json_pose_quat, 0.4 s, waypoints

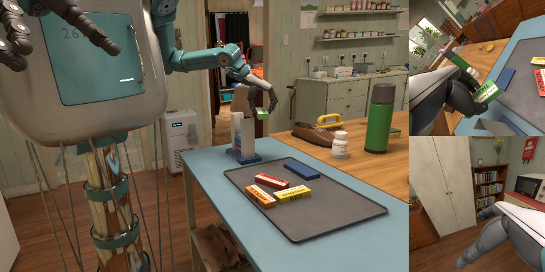R 412 -147 431, 64 29 -71, 42 -91 0, 96, tips 15 -12 123, 21 106 124, 4 106 125. L 193 511 208, 1 2 -100, -73 -68 -2, 31, tips 15 -24 124, 21 -69 125, 4 -71 125. Base. Camera 720 -245 416, -71 64 -30, 68 73 -7
{"right": {"position": [0.412, -0.147, 0.431], "rotation": [0.081, -0.904, -0.198, -0.369], "gripper": 0.096, "thumb": [0.015, -0.012, 0.123], "index": [0.021, 0.106, 0.124], "middle": [0.004, 0.106, 0.125]}, "left": {"position": [0.193, 0.511, 0.208], "rotation": [0.013, -0.916, 0.400, -0.001], "gripper": 0.031, "thumb": [0.015, -0.024, 0.124], "index": [0.021, -0.069, 0.125], "middle": [0.004, -0.071, 0.125]}, "base": [0.000, 0.000, 0.000]}

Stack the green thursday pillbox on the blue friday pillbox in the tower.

{"left": {"position": [0.175, 0.523, 0.208], "rotation": [0.008, -0.775, 0.631, -0.005], "gripper": 0.016, "thumb": [0.016, -0.038, 0.121], "index": [0.020, -0.059, 0.123], "middle": [0.004, -0.067, 0.124]}}
